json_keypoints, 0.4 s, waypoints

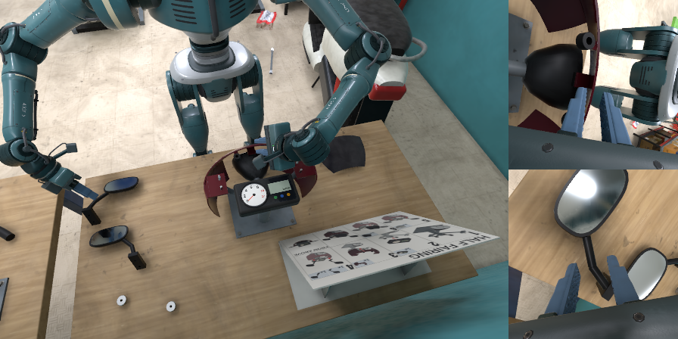R 316 -485 70, 27 33 -90, 57 70 43, 34. L 388 48 216, -62 -30 -73, -78 7 63, 18. Base. Camera 749 -83 786, -45 15 -88, 29 96 1
{"right": {"points": [283.3, -524.1, 178.5, 300.5, -503.8, 58.4, 331.5, -465.7, 81.6]}, "left": {"points": [461.9, 84.7, 303.3, 373.3, 49.5, 227.9, 402.9, 46.9, 204.0]}, "base": [0.0, 0.0, 0.000]}

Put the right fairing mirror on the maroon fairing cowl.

{"right": {"points": [292.1, -511.6, 141.0, 309.5, -491.5, 20.9, 340.8, -453.7, 44.0]}, "left": {"points": [462.0, 84.6, 303.2, 373.4, 49.4, 227.9, 402.9, 46.8, 204.0]}}
